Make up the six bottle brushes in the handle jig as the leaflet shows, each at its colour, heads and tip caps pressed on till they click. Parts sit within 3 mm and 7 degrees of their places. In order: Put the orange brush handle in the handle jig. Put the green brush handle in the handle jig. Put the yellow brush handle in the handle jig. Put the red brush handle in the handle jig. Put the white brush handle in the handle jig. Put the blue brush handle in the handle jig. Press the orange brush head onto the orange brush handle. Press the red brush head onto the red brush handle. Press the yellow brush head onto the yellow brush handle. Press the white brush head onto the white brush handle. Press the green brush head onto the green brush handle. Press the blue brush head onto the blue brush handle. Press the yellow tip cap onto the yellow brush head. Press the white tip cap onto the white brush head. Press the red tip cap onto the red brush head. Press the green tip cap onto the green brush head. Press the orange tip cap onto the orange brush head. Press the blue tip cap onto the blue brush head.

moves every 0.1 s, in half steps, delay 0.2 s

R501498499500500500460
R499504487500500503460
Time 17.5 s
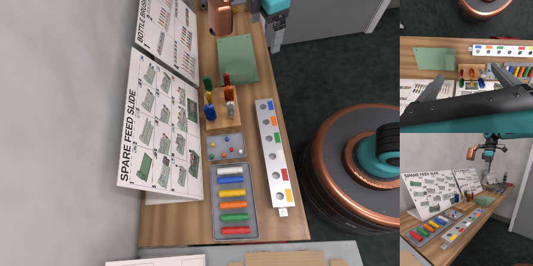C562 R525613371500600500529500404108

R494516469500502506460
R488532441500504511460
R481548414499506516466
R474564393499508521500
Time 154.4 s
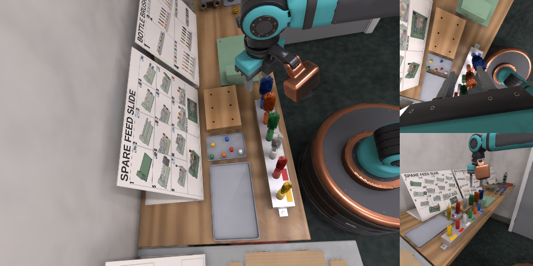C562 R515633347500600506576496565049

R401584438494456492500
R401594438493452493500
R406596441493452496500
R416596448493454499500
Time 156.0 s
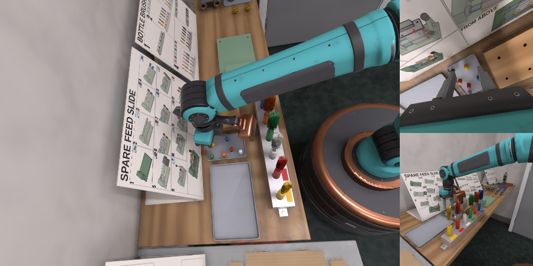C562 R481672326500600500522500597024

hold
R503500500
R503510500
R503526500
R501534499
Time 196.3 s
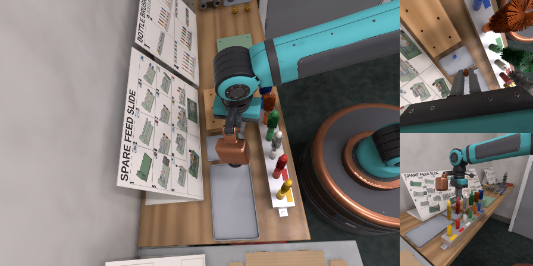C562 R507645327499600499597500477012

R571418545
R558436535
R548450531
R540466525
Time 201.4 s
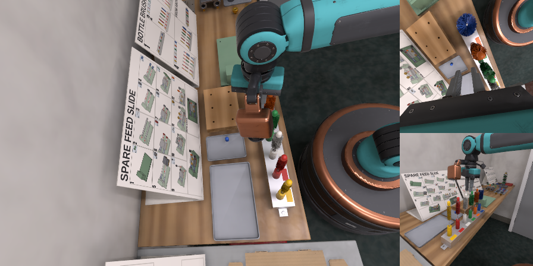C562 R512640333500600499597500477023

R431614490
R439600493
R452578495
R463560494501498501500
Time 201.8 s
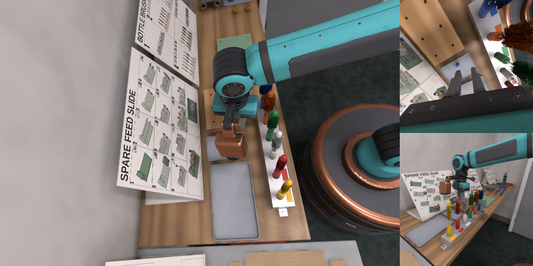C562 R498663331501600500597499477023

R479538496
R489520497
R499504499
hold
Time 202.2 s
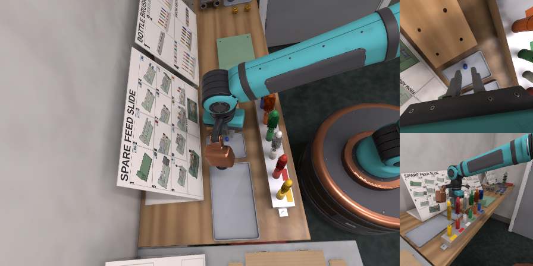C562 R493672330501600500598499478023

hold
R501512499
R504528499
R504538499
R503536500
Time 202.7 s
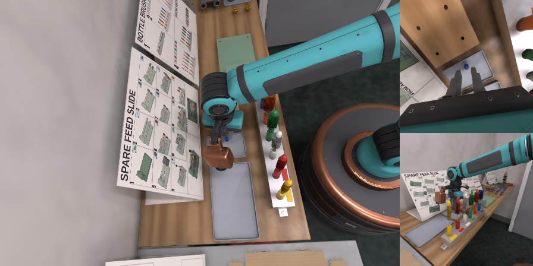C562 R493674330501600500598500478023

R501530499
R501524499
hold
R503504500
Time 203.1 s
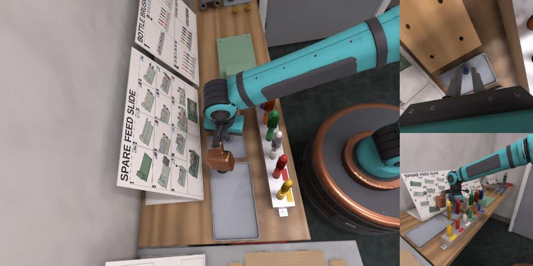C562 R493679330500600500598500478023

hold
hold
R501498499499500501477
hold
hold
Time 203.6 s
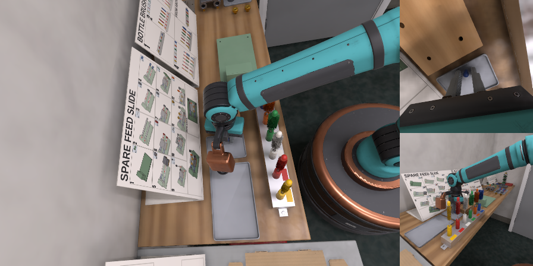C562 R493681330500600500598500478023

hold
hold
hold
R503486500
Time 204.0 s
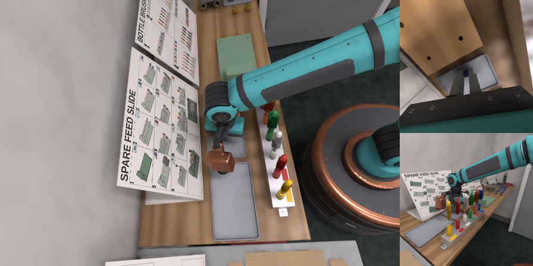C562 R493681330500600500598500478012

R503468500
R503448500
R504436501
R510432507
R518428513
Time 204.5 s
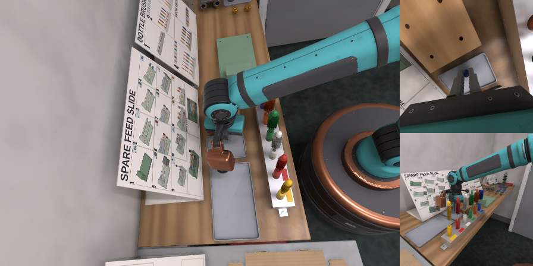C562 R493674330500600499598500478012

R533420524
R550408535
R564394546501502499500
R574384553
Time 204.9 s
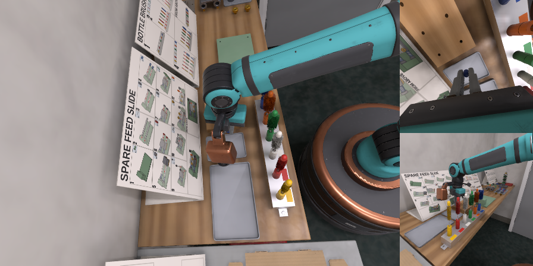C562 R497663333500600499598500478012

R578384555
R579390556
R574400553
R567416549
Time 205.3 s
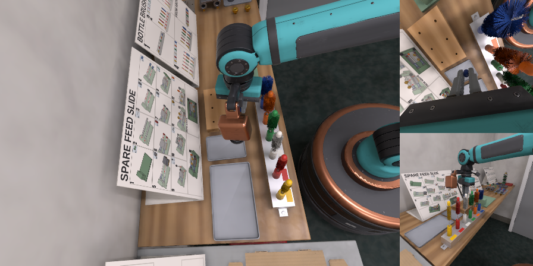C562 R510642343500600500597500478012

R557434542
R547450535
R540464531
R535478527
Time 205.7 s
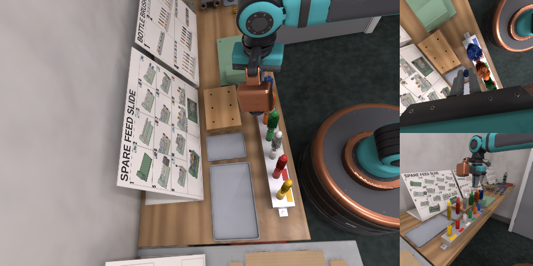C562 R519631350500600500597500477012

R530494521
R521512513
R513520507
hold
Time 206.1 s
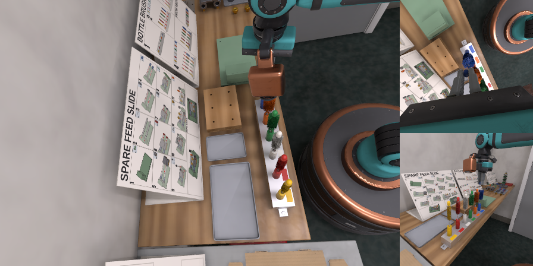C562 R525628354500600500597500477012

hold
hold
hold
R503500497501500501500
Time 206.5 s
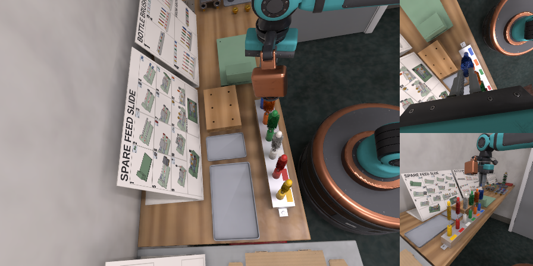C562 R525630355500600500597500477012

R504504496504500504500
R506506494506500506500
R506508497
R504510499
R501512499
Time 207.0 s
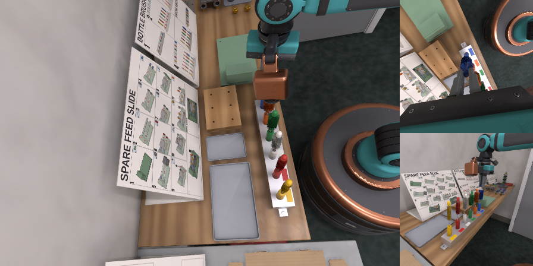C562 R526631355498600502597502477012

R501512499
R499510501
R499510504
R499510504
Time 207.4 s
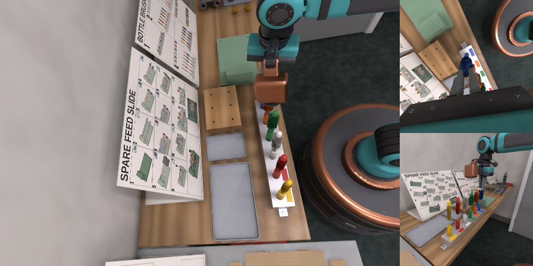C562 R526634355498600503597503477012

R500512503
R501512501
R501518499
R501520499
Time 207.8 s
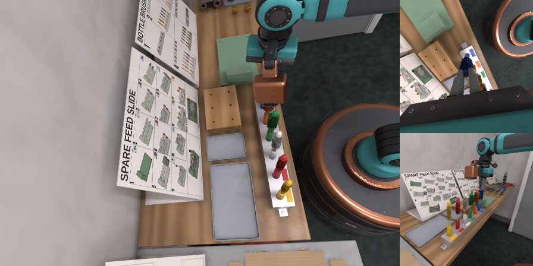C562 R525635355498600503597503477012

hold
R501498501
hold
hold
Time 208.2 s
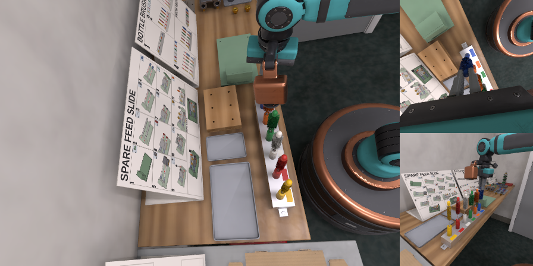C562 R525635355498600503597503477012

hold
hold
hold
R501498499500500500511
hold
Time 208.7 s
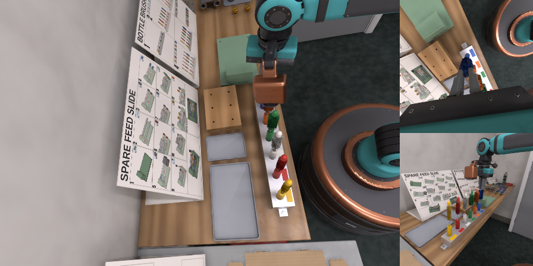C562 R525635355498600502597503477012

hold
R503498500
R503492500
R503476500
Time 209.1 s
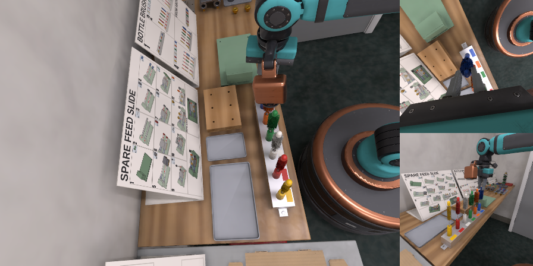C562 R525635355498600502597502477023

R501458499
R501448496
R501446490
R499448482
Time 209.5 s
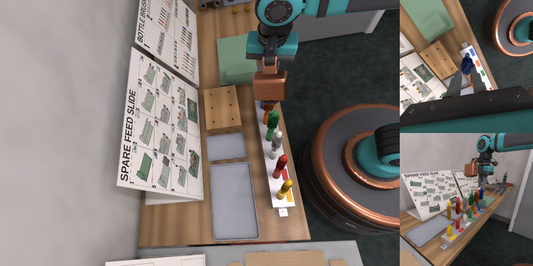C562 R525629355498600502597502477023

R496452467
R491452449
R488450432
R486450424
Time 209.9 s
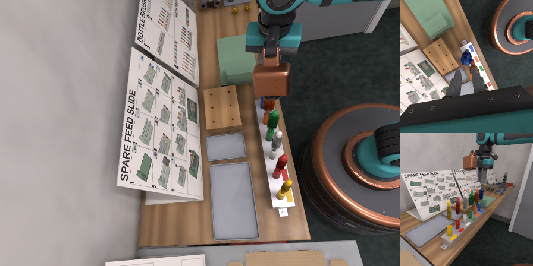C562 R524621349498600503597502477023

R487456425
R487464436
R491474452
R497484472
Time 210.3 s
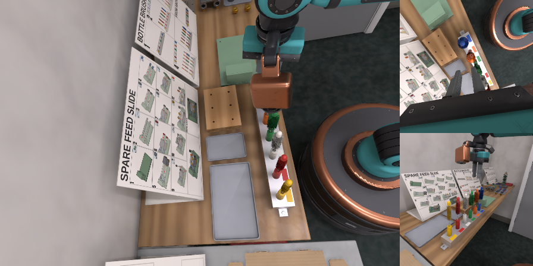C562 R522614338498600503597502477023

hold
hold
hold
R504508516
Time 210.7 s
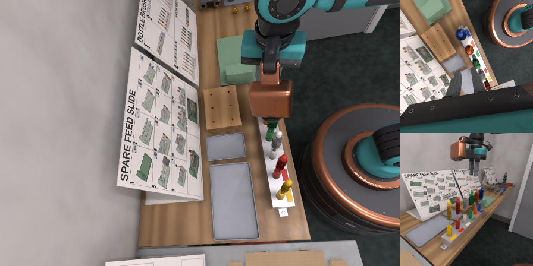C562 R521613334498600503597502477023

R509522534
R516538558499500499500
R522550572
R522552578497500497500
R520550573
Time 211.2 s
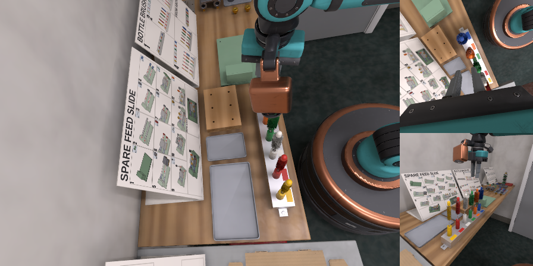C562 R523618342499600502597502477023

R516542561499500499500
R513532547499500499500
R510518527
hold
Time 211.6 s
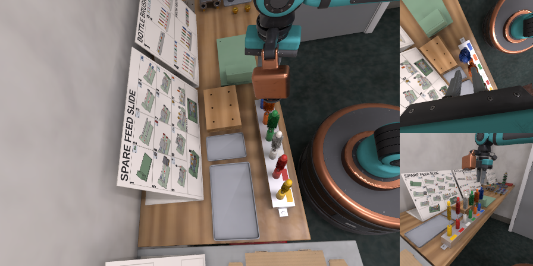C562 R525626352500600500597500477023

hold
hold
hold
R501514499
R501530499
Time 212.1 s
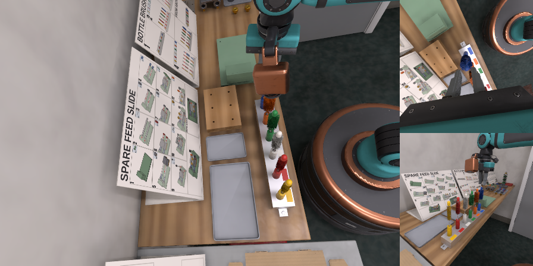C562 R526627355500600500597500477023

R501540499
R503538500
R503524500
hold
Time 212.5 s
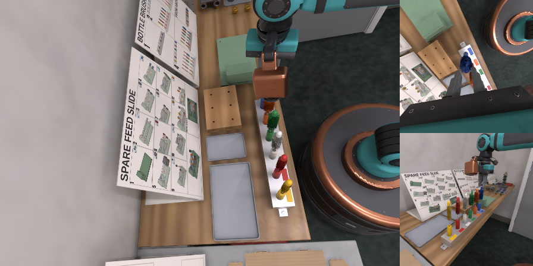C562 R526632355500600500597500477023

hold
hold
R501498499500500500477
hold
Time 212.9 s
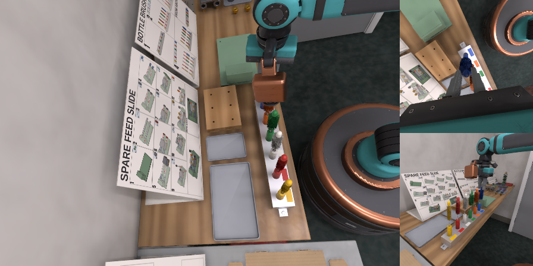C562 R526635355500600500597500477023

hold
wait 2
R500498506497500500500
R499498510493500499500
R497498514492500497500
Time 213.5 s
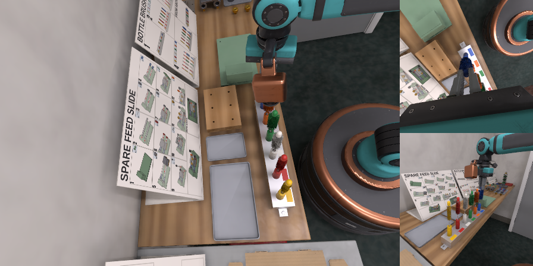C562 R526635355500600500597500477012

R497498514492500497500
R499498510
hold
hold
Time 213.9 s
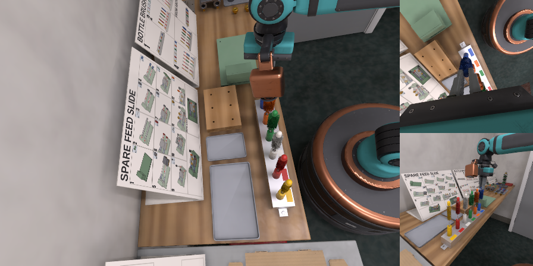C562 R525635357502600495597497478012

R503498500
R504498496504500501500
R506498491506500503500
R506498489508500503500
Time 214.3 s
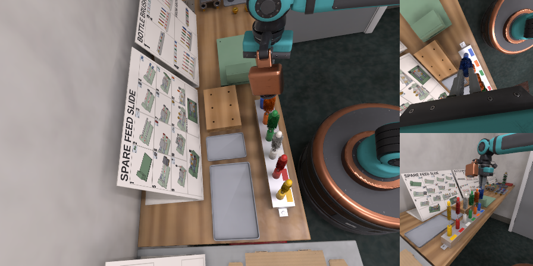C562 R525635357502600495597497478012

R506498489508500503500
hold
hold
R503498500501500501500
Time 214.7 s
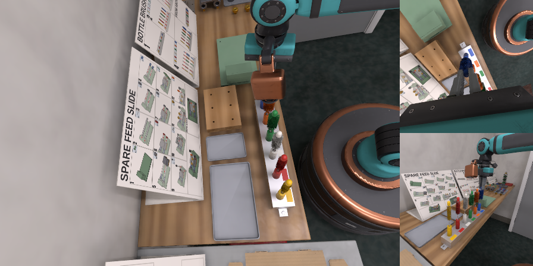C562 R525635355501600499597499478012

hold
hold
hold
R501498499501500501528
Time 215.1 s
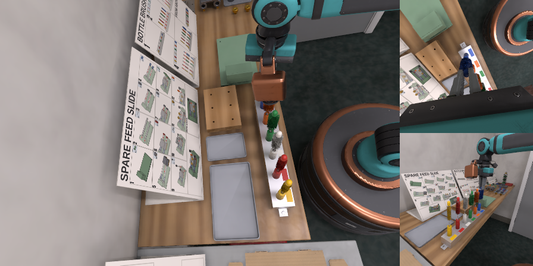C562 R525635355500600500597500478012

hold
hold
hold
R503486500
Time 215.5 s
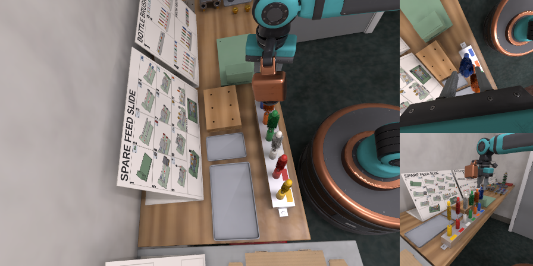C562 R525635355500600500597500478040

R503470500
R503454497
R501448496
R499446487
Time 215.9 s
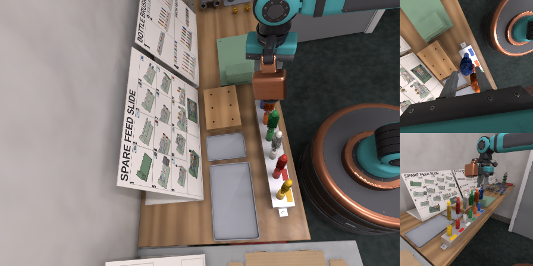C562 R526631355500600500597500478040

R497450477
R494452460
R490452442
R487450428
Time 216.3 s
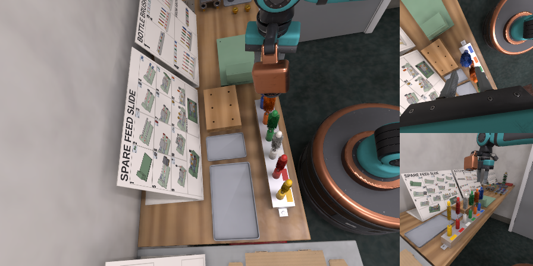C562 R525622351500600500597500478040

R486452421
R488458427
R490466439
R494476458
